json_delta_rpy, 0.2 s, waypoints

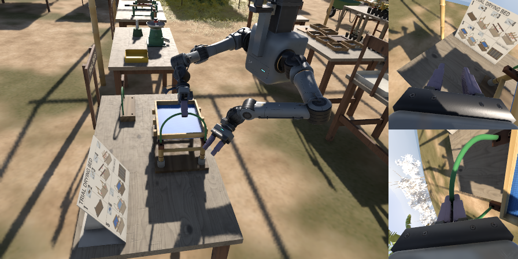R 624 216 373, 20 77 -60, -15 -58 -80, 9. L 564 390 272, 76 27 -59, 34 -94 0, 42. Base. Camera 1061 1250 1079, -35 -74 -58, -92 39 6

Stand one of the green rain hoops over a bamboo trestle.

{"right": {"position": {"x": -1.4, "y": -1.0, "z": -9.5}, "rotation": {"roll": 0.7, "pitch": -0.1, "yaw": 0.5}, "grip": 0.00}}
